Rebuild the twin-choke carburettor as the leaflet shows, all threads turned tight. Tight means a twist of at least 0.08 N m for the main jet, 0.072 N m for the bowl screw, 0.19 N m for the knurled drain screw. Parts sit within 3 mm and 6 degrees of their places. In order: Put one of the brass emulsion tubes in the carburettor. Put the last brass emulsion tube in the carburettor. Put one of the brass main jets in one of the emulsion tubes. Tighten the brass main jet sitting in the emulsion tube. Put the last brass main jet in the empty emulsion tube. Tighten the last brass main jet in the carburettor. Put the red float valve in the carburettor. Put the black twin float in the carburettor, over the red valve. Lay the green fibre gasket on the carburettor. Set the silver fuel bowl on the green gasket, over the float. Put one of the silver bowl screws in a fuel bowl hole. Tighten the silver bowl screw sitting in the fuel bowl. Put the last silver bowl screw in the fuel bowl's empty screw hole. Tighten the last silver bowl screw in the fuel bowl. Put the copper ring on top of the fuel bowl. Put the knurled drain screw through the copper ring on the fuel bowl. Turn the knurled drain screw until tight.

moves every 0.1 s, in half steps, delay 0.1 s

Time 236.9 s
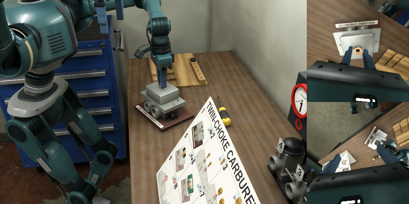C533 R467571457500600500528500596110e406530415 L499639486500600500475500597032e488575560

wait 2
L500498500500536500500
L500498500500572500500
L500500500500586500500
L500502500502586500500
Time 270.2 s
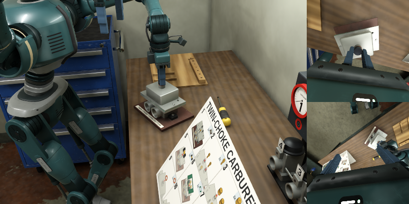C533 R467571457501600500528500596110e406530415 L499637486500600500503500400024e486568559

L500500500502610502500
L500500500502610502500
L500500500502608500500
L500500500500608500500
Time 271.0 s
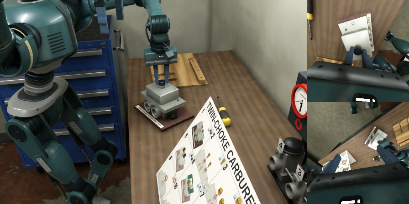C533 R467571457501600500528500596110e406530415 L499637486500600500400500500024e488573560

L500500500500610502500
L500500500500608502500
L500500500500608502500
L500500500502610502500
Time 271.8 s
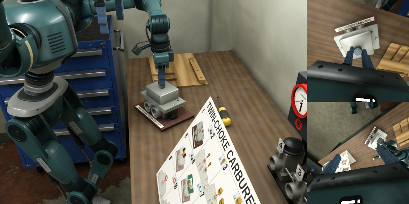C533 R467571457501600500528500596110e406530415 L499637486500600499504501600024e488578561

L500500500502608500500
L500500500502610502500
L500500500502610502500
L500500500502604500500
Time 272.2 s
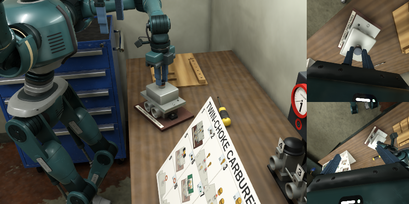C533 R467571457501600500528500596110e406530415 L499637486500600500574500568025e488579561

L500502500500566500500
L500502500500526500500
L500502502500506500500
hold
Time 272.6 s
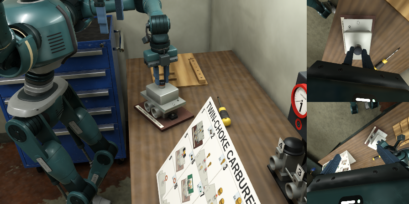C533 R467571457501600500528500596110e406530415 L499637486500600500594500535024e488580561

L500502502500502500510
L500502502500500500507
L500500500500500500500
hold
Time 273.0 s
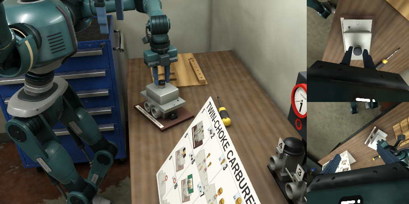C533 R467571457500600500528500596110e406530415 L499637486500600500594500534031e488580561

hold
hold
L500500500500454500500e498488500
L500500500500408500500
L500500500500390498500
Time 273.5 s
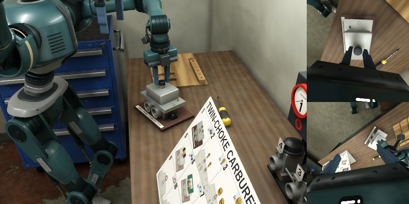C533 R467571457500600500528500596110e406531415 L499637486500600500589500546031e488579561

L500500500500390498500
L500500500498388498500
L500500500498388498500
L500500500500388500500
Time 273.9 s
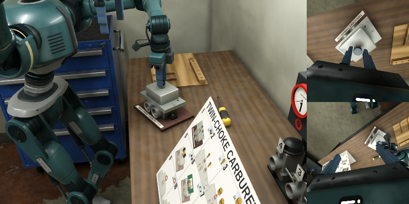C533 R467571457501600500528500596110e406531415 L499637486500600500527500596031e488578561

L500500500500386500500
L500500500500388498500
L500498500498388498500
L500498500498386498500e498484500
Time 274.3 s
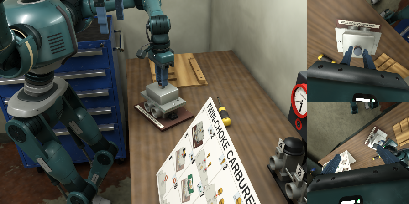C533 R467571457501600500528500596110e406531415 L499637486500600500448500585031e488577560

L502500500500388498500
L500500500500388498500
L500500500498388498500
L500500500498388498500
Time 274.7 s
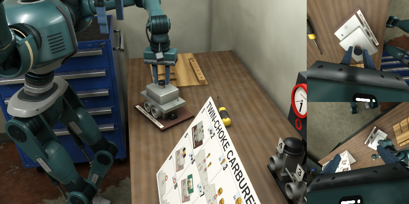C533 R467571457501600500528500596110e406530415 L499637486500600500402500519031e487574560

L500500500498394500500
L500500500500434500500
hold
hold
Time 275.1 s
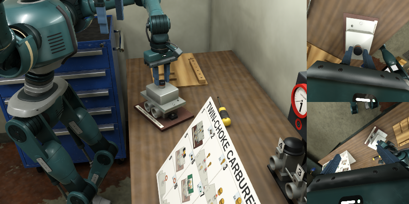C533 R467571457500600500528500596110e406530415 L499637486500600500412500452031e487573560

L500500500500500500469
hold
hold
hold
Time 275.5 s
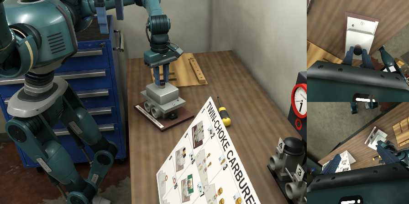C533 R467571457501600500528500596110e406530415 L499637486500600500413500450025e487573560

hold
hold
L500500500500546500500
L500500500500594500500
L500500500500612502500
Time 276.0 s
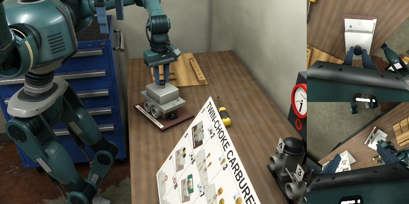C533 R467571457501600500528500596110e406530415 L499637486500600500405500470025e487573560

L500500500502614502500e500502500
L500500500502612502500
L500500500500616500500
L502500500500614502500
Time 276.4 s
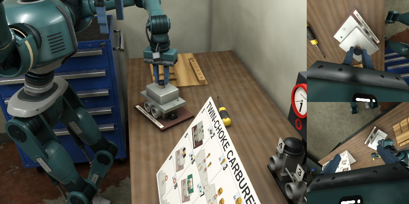C533 R467571457501600500528500596110e406530415 L499637486500600500413500549025e488574560

L502500500500616502500
L500500500500614502500
L500500500500616500500
L500500500502614500500
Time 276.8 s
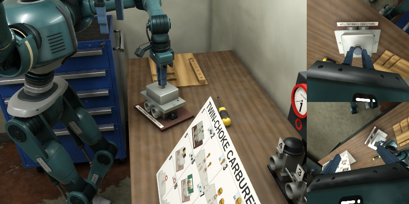C533 R467571457500600500528500596110e406530415 L500637486500600500478500597025e488577561

L498502500502616502500
L498502500502614502500
L500502500500614502500
L500500500500614502500
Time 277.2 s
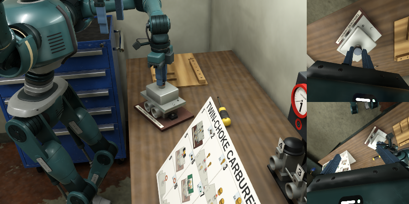C533 R467571457501600500528500596110e406530415 L499637486500600500557500582025e488579561

L500500500502606500500e500500500
L500500502502568500500
L500500500500528500500
hold
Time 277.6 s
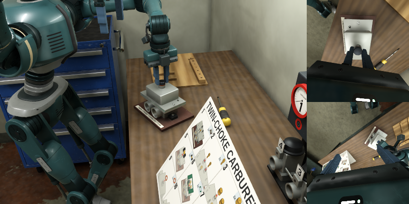C533 R467571457501600500528500596110e406530415 L499637486500600500594500535025e488580561

hold
L500500500500500500510
L500500500500500500507
hold
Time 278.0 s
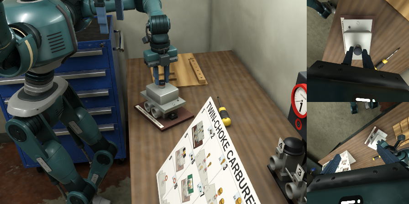C533 R467571457500600500528500596110e406530415 L499637486500600500594500534031e488580561

hold
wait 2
L500470500500492500519
L500438500500484500500
L500418500500480500500
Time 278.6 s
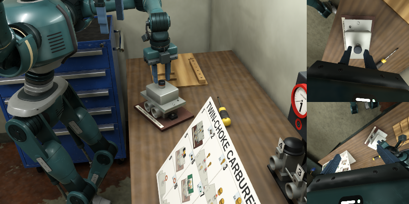C533 R467571457500600500528500596110e406530415 L499633486500600500593500538041e488579561

L498418500500478500500
L500428500500480500500
L500448498500486500500
L500472500500492500500
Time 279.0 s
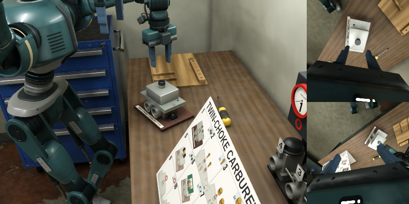C533 R467571457501600500528500596110e406530415 L499617486500600500586500551050e487570560

hold
hold
hold
hold
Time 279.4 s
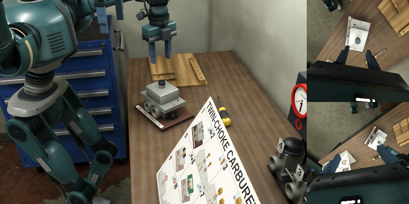C533 R467571457500600500528500596110e406530415 L499614486500600500585500553050e486569560

hold
hold
hold
hold
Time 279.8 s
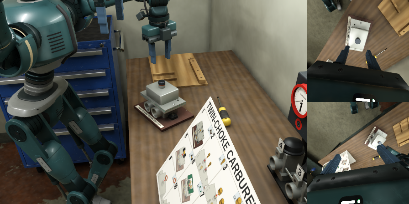C533 R467571457501600500528500596110e406530415 L499614486500600500585500553050e486569560

hold
hold
hold
hold
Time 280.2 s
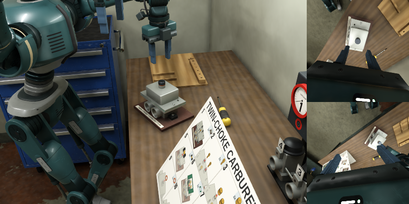C533 R467571457501600500528500596110e406530415 L499614486500600500585500553050e486569560

done
